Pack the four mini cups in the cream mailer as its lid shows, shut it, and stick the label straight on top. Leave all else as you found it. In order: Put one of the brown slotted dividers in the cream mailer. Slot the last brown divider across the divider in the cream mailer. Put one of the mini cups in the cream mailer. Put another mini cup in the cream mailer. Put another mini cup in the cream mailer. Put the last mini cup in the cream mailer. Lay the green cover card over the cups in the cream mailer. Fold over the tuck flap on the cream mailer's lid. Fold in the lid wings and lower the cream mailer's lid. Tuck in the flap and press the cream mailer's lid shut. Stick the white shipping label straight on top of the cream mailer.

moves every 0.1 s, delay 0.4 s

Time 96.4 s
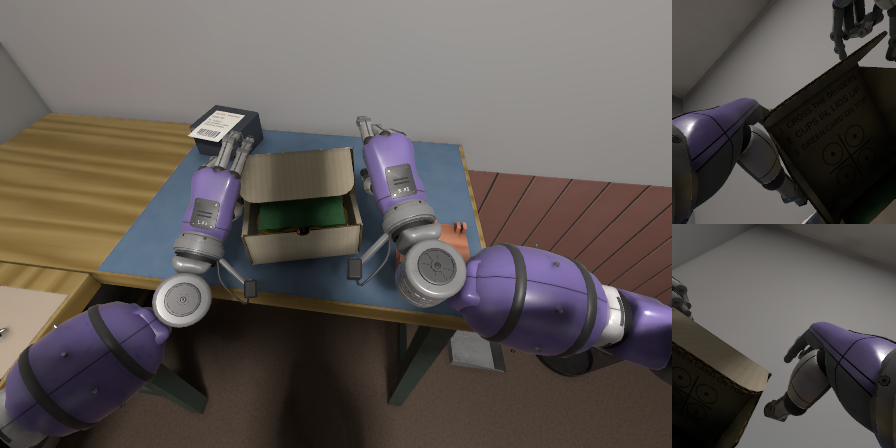C548 R512566348484537591490407536039t515509624i515582625m507543575r490540566e595577277 L461580351506524597480595477090t515506624i524401625m507400625r490460566e403587243

R463500493492500499500t500500499i500497500m500500499e457512517
R464502494492500499500t501506499i501492499m500500498r500500499e457508516 L500500500
R467504497490500499500t500501500i501500500m500501500r500500501e459505514
R473507501488500498500i500503500r500500501
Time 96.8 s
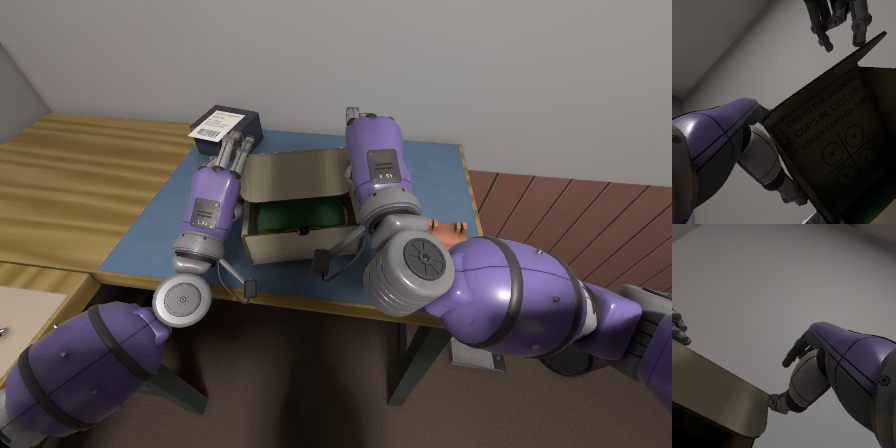C548 R503562343488547587494412547029t515516625i515576625m507543575r490540566e583583283 L461580351506524597480595477090t515506624i524400625m507400625r490460566e403587243

R481509506485500498500m500500501
R487511508483500497500
R493512510483500498500
R497512511483500498500
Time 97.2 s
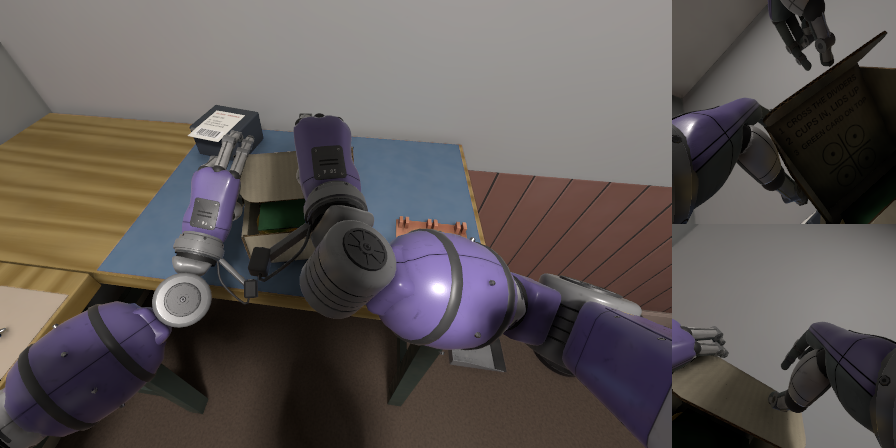C548 R489564342489559580493419559026t515518624i516574625m507544574r490540566e567585288 L461580351506524597480595477090t515506624i524400625m507400625r490460566e403587243

R499512512483500498500
R499511513483500498500e491492509
R498511513484500498500e492491509 Lt502501500
R498510513486500498500
